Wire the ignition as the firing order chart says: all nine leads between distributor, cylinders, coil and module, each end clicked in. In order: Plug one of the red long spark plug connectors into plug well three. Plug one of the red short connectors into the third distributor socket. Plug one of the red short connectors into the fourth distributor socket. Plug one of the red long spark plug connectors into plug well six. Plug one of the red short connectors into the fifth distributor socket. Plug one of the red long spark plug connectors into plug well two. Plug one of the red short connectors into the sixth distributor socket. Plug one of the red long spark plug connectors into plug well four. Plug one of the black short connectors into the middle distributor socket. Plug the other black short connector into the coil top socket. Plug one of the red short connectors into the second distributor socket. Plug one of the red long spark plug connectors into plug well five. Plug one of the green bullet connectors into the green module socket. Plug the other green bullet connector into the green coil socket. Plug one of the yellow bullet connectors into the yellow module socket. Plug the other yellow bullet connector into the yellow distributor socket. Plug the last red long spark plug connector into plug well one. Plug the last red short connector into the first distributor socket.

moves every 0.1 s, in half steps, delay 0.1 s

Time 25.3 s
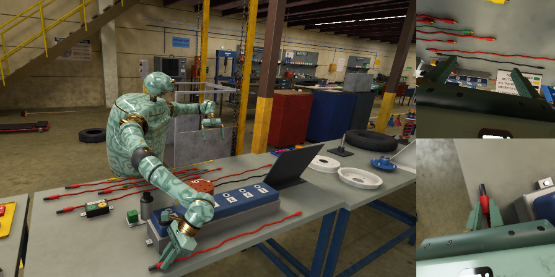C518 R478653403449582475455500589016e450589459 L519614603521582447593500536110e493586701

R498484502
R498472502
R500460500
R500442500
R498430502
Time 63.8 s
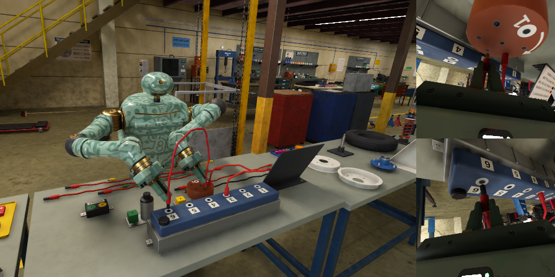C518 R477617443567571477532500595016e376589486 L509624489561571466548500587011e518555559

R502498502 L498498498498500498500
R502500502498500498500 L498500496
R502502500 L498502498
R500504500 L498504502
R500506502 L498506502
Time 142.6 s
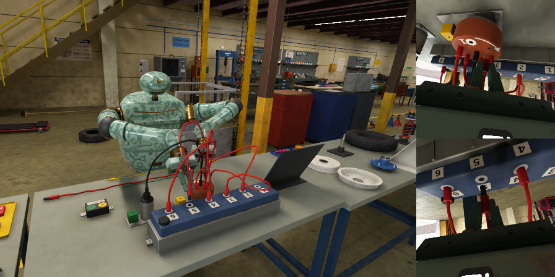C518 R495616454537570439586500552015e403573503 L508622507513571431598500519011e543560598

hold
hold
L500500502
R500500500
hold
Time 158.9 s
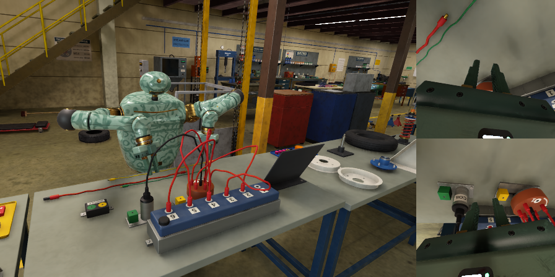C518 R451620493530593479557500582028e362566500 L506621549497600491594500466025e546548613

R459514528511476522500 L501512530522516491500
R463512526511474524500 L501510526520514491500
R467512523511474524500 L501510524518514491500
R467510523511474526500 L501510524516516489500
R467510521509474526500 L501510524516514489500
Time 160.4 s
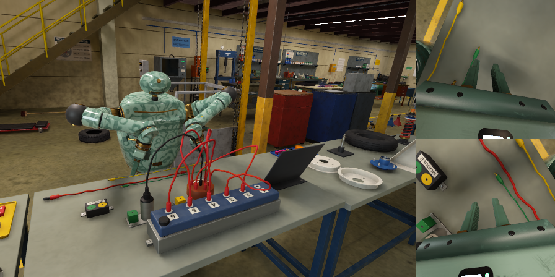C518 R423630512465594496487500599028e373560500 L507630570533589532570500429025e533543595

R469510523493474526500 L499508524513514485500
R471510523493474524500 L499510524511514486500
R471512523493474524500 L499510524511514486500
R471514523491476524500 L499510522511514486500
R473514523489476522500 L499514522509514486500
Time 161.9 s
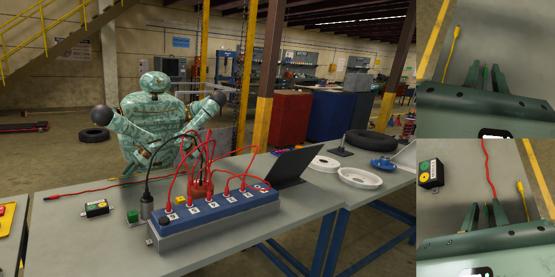C518 R408640522440571463447499585028e396560503 L507640580560571537552500415025e519548579

R502524496 L504524496
R502538496 L506538494
R502544496 L504544494500498500500
R500540498e502544492 L502540496
R500530498e500534494 L500530498
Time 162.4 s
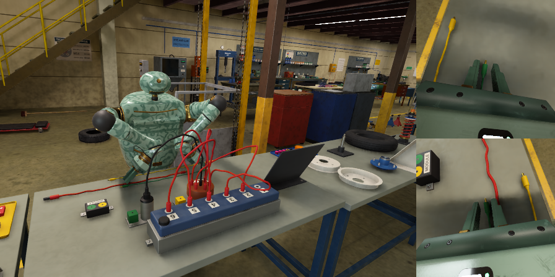C518 R409647521440570463447500585023e398567502 L508647579560570538553500415025e519554576

R500520500 L498518500
R500510502 L498510502
R500504502 L500504502
hold
hold
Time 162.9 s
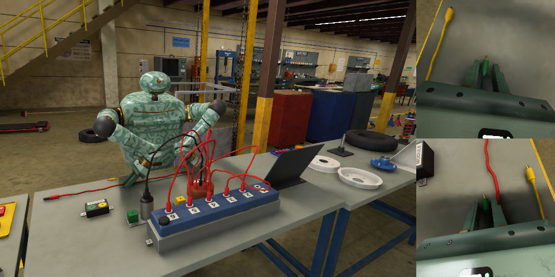C518 R409652521440571463447500585023e398572501 L508652579560570537553500415025e519559574

R500502502500500500477 L500502502500500500475
hold
hold
R502502496
L500502502
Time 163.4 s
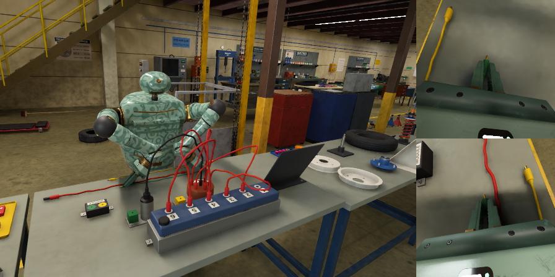C518 R409652521439570463447499585010e399572501 L508652579561570537553499415010e518559573

hold
R502496496500500496500 L500498502500500502500
R502486496500500494500 L498488502498500506500
R502470502504502492500 L498470500494498508500
R502454506507506486500 L496454500490494512500
R502446504511510482500 L494446500489490518500
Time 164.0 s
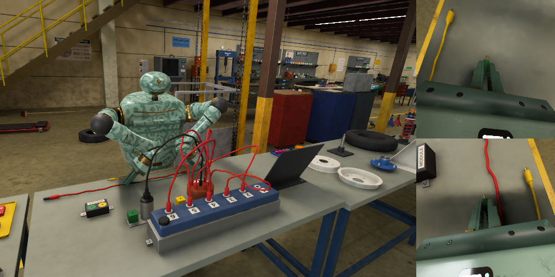C518 R410648521443574465448500586010e396569501 L508648579557574535554499416010e521555576

R502442504513514477500e420466493 L496442498485486523500
R502442506513518473500 L496444498483482523500
R504444506513520471500 L494446498481480525500
R504446504513520471500 L492446500481480525500
R504446504513520471500 L494446500481480523500
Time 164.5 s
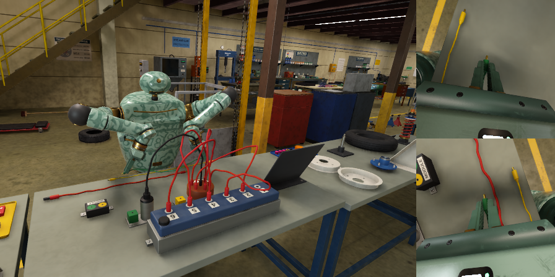C518 R411633522459590483462501593010e375560500 L506633578533590529566500425010e534544596

R502448506511518472500 L494448496479478521500
R504450504509518472500 L492452492479478519500
R508458498507518476500 L491458484479478519500
R512466490505514480500 L489466470479476517500
R515476481503512482500 L488476456481472513500
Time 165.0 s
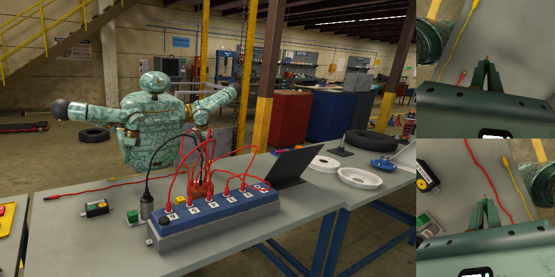C518 R412620522482598496479500598010e355557504 L504620575511598514580500440010e542540617

R517482475503510484500 L484484445482470511500
R519488473501508486500 L482488439480470511500
R521488471502506488500 L483490437478470511500
R521488473502506488500 L486490439478470509500
R521488473501508486500 L483490437478470507500
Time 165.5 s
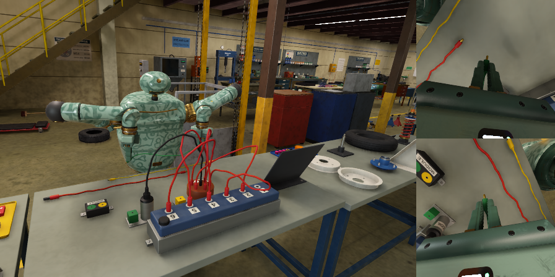C518 R418616515495600500487500599010e349559505 L500616559499600497594500465010e542541617

R519486473499508486500 L481490435478468505500
R519488471500506488500 L481488437478468505500
R521488473501506486500 L483488437478470503500
R521488473501508484500 L483490437478470503500
R519492471499510482500 L483492435478470501500
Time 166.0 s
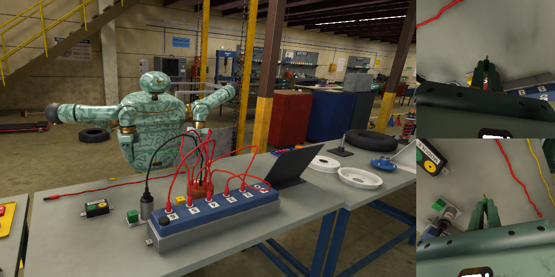C518 R424612508508600501494500600010e347562505 L495613542498597477600500493010e538538610

R521496473499512478500 L483494435478470499500
R521498473499514474500 L483496435476470497500
R521502473499516472500 L483498435476470497500
R521502473499518470500 L483498435478470495500
R521502473497516470500 L483498435480468493500
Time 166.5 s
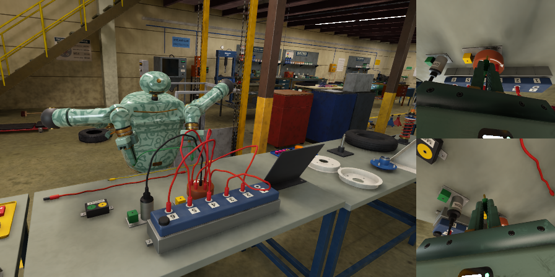C518 R430612500530595498507500600010e342567506 L491612524509591459598501522010e528534600

R521502473495516468500 L483498435478468493500
R521502473495518468500 L483498435478470491500
R521502473495518470500 L485498435480470489500e440512444
R523504473493516470500 L485498433480470489500e436520443
R521504473493516472500 L487500436482472489500e430518449
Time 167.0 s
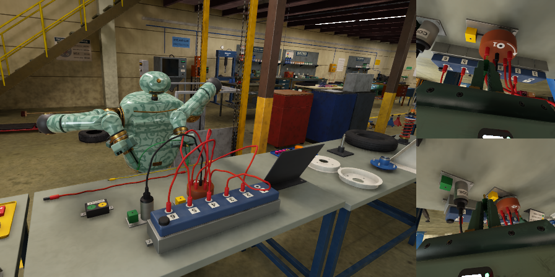C518 R436613492554583487523500597010e335574508 L487611505529580448587500549010e511532586

R517502477493514474500 L488498444484474489500e432520455
R515500485493510480500 L488496456488480490500e452524464
R510498490495508486500 L493498472492486492500e473524473
R506500494 L497500486494492496500e491516486
R502500500498502498500 Le496506494
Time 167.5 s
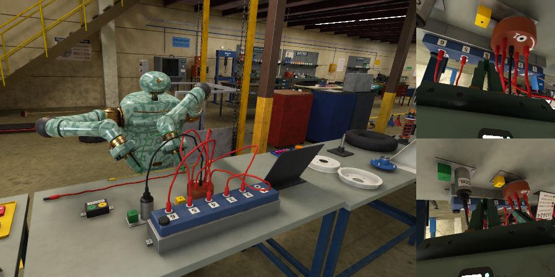C518 R440614487566571477533499594010e332579510 L484611493545572447576500565010e497538575

hold
hold
hold
hold
B500499500
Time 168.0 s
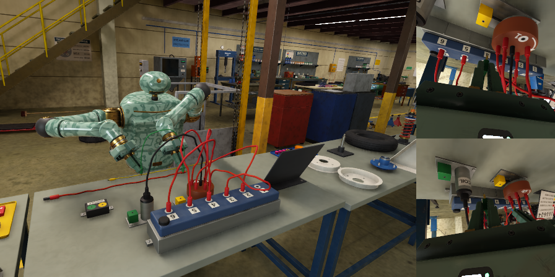C518 R440614487567571476534500594010e332579510 L484611493546571447576501566010e497539574

B498494500
B496486500
R496498500 B495478500
B493471499
B491465499
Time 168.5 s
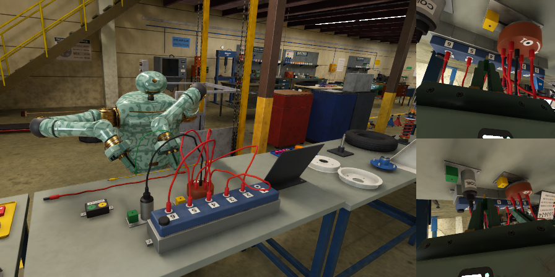C518 R433614485566571476534500594010e326579508 L477611491546571446576501565010e491539572

B490460500
B490457500
B489454499
L500498500 B488453499
B488453499
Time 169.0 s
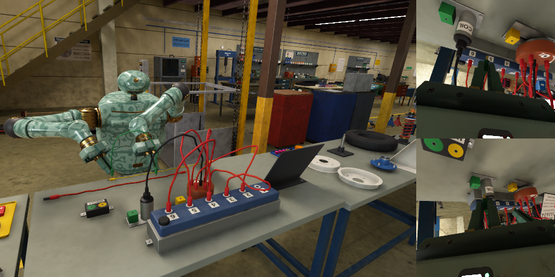C518 R410614478566571476534500594010e304579502 L454611484545571446576501565010e469539566

B489454499
B490457499
B490462499
B491466499
B493472500
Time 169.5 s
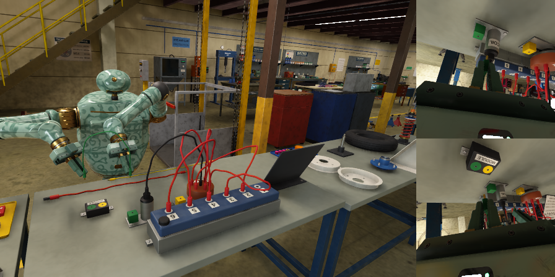C518 R386614471566571476534500594010e280579495 L430611477545571446576501565010e445539558

B495480500
B497488500
B499495500
hold
hold
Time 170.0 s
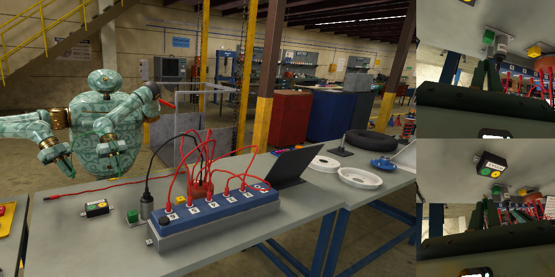C518 R379614469566571476534500594010e271579492 L422611474545571446576501565010e436539555

hold
hold
R502498502 L506498494
R508500502 L517500485
R516504501500498500500 L529504473
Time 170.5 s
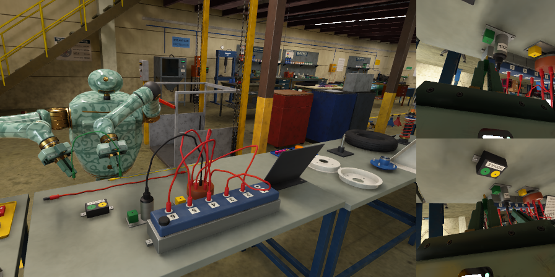C518 R379614469566571476534500594010e271579492 L423611473545571446576501565010e436539555

R522512499 L539512462500498500500e529544483
R530526495500498500500 L542524458e529556477
R538538490 L542540458
R542550490 L536550460
R542558488 L529558465e515568479
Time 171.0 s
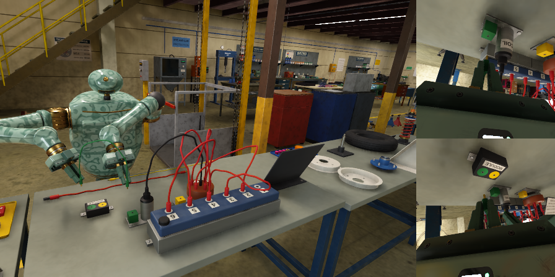C518 R387621467567571477533500595010e277581488 L434618463546572447575500566010e442550551

R540558488 L525558469e513572479
R534554489 L523554475e503554486
R522544493 L515544483e498538490
R512534498 L508534490e502536492
R504520500 L502520496e506530496
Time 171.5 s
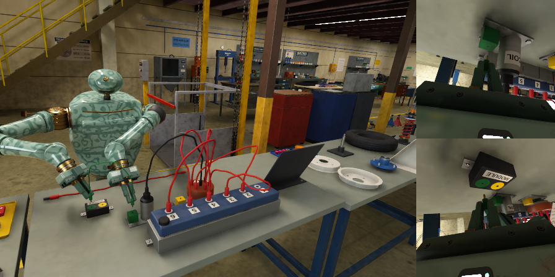C518 R396635465567571477533500594010e287587484 L440632456546571447575500566010e443566546

R500512500 L500508500e508520500
hold
L500500502
R500498502
hold
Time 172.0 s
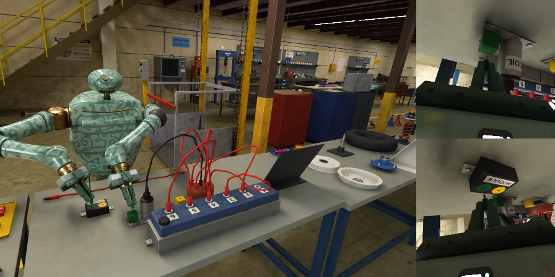C518 R396637464567571477533500594010e288589484 L441635455546571447575500566010e445570546

hold
hold
L498498500
hold
L498498502
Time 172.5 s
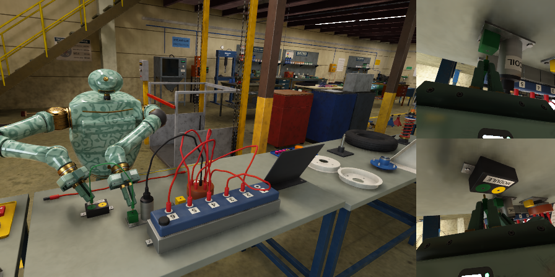C518 R396637464567571477533500594010e288589484 L441635455546571447575500566010e445570546

L498498502
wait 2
R496502502 L500502500498500496500
R494504504498498502500 L500504500496500494500
R494506504 L498504500496500496500
R498506502500500500500 L498504500
